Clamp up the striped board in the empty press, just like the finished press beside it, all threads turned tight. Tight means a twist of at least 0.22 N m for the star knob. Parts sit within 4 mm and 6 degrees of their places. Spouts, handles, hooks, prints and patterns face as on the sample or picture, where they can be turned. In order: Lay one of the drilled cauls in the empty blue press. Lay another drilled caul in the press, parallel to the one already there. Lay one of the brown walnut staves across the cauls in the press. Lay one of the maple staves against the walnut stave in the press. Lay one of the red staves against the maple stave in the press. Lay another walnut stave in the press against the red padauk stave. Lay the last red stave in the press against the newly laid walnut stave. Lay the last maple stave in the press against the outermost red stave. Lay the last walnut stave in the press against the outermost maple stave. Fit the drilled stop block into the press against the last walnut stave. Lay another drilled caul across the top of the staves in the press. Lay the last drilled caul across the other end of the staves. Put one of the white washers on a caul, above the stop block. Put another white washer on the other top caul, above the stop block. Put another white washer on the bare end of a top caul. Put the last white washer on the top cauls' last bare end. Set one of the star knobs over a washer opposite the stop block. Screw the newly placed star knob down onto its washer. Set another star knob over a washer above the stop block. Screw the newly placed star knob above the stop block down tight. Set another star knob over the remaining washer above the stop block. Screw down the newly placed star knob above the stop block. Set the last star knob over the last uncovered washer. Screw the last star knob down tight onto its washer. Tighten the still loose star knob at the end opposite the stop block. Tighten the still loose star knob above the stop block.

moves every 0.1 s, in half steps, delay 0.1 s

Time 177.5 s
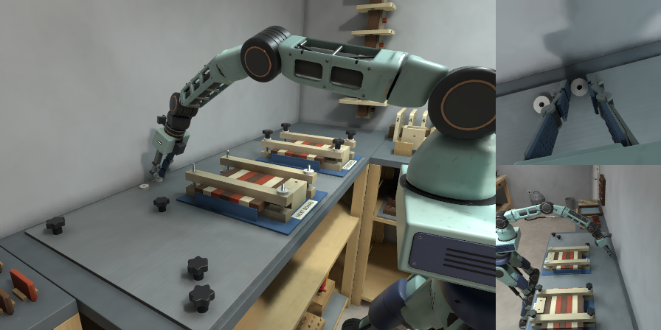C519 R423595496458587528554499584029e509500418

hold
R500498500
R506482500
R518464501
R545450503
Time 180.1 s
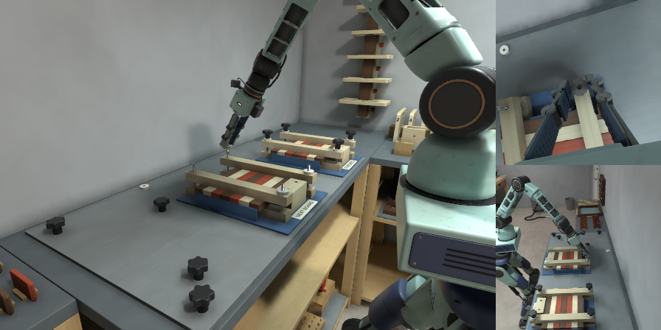C519 R483567499458587528555499584028e546452419

R500512500
R500506500
hold
hold
hold
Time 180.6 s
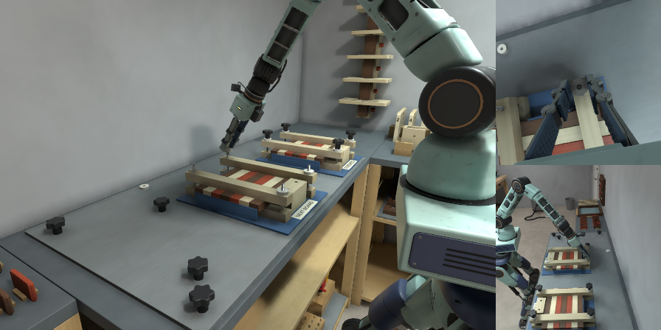C519 R483570499458586528555499584028e546453421

R500514500
R500528500
R500528500
R500518500
R500510500
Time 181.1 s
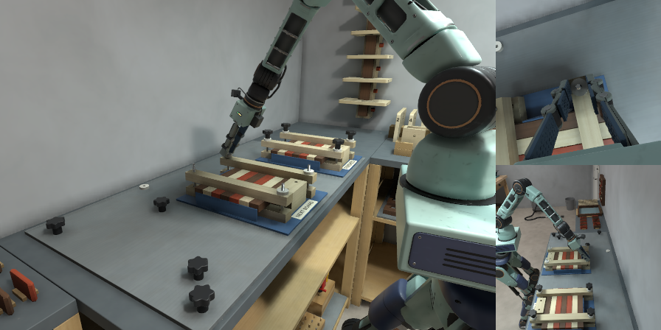C519 R483575499458586528555500584028e546455423

hold
hold
R500502500500500500510
hold
hold
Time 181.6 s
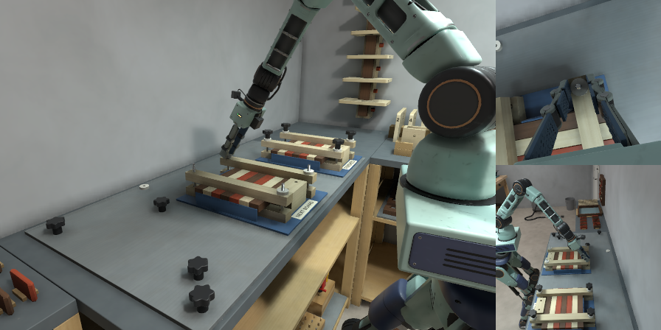C519 R483576499458586528555500584034e546455424

hold
R500496500
R500480500
R497462499
R482452494499500498500
